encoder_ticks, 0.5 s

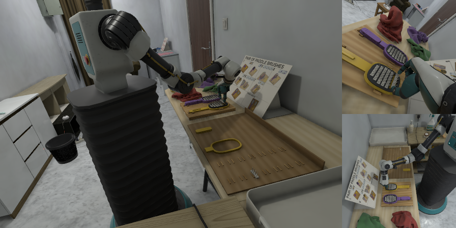R joints 38 -2 63 31 -82 -62, 579 -120 72, 0 0 -100, 44 90 0, 26, tips 15 18 124, 15 74 125, 6 45 62, -10 43 56, -22 42 51. Torso joints 413. Base. Camera -270 -858 525, 48 77 -42, 80 -58 -14
2475,2028,2760,2404,1110,1337,26,15,18,124,15,74,125,6,45,62,-10,43,56,-22,42,51,413,0,0,2048

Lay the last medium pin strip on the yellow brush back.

2472,2026,2756,2400,1117,1326,11,16,32,121,17,59,122,6,45,63,-10,43,56,-21,41,51,413,0,0,2048
